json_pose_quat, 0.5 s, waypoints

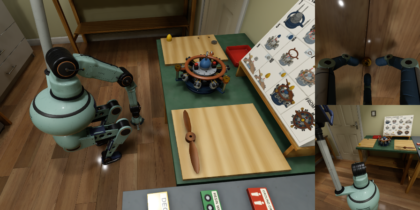R 307 79 21, -1 0 -100, 68 -73 0, 42, tips 0 -29 132, 25 14 132, -25 14 132. Base. Camera 72 -860 1342, 28 61 -74, 89 -46 -4
{"arm": {"position": [0.307, 0.079, 0.021], "rotation": [0.000, 0.931, 0.366, -0.004], "gripper": 0.042, "thumb": [0.000, -0.029, 0.132], "index": [0.025, 0.014, 0.132], "middle": [-0.025, 0.014, 0.132]}, "base": [0.000, 0.000, 0.000]}

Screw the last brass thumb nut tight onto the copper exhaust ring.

{"arm": {"position": [0.306, 0.079, 0.009], "rotation": [0.002, 0.930, 0.367, -0.005], "gripper": 0.043, "thumb": [0.000, -0.029, 0.133], "index": [0.025, 0.015, 0.133], "middle": [-0.025, 0.015, 0.133]}}
